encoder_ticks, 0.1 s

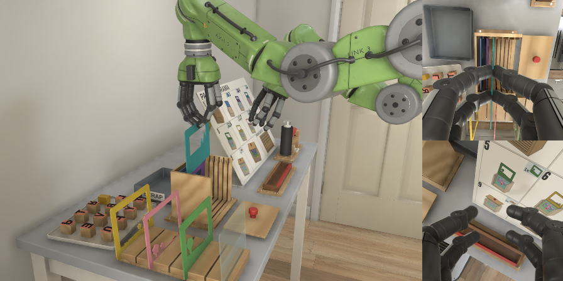R joints 18 -19 30 112 67 -132 99, 450 -236 180, 37 21 -91, 49 -87 0, 34, tips 18 -25 147, 18 25 147, -18 25 147, -18 -25 147. L joints -20 8 51 59 116 158 134, 527 11 232, 0 -9 -100, -100 -1 0, 0, tips 19 5 145, 18 -6 145, -18 -6 145, -18 5 146. Torso joints 803. Base. Camera 189 748 427, 37 -88 -29, -92 -39 1
2255,1832,2395,3317,2816,543,3172,34,18,-25,147,18,25,147,-18,25,147,-18,-25,147,1817,2143,2631,2720,3369,3849,3573,0,19,5,145,18,-6,145,-18,-6,145,-18,5,146,803,0,0,2048

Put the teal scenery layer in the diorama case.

2254,1833,2396,3316,2816,542,3174,34,18,-25,146,18,25,147,-18,25,147,-18,-25,147,1804,2149,2613,2708,3392,3797,3620,0,19,-27,122,18,39,108,-18,37,108,-18,-41,106,802,0,0,2048
